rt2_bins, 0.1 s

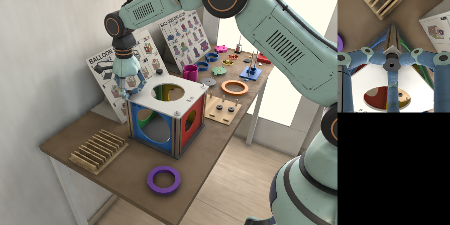R 610 -13 202, 0 0 -100, 34 -94 0, 21, tips 0 -22 132, 15 8 132, -15 7 132. Base. Camera 101 562 690, 41 -68 -60, -86 -51 0

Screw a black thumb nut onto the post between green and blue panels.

0 127 128 127 127 130 82 243 128 128 128 128 128 128 128 128 128 128 128 128
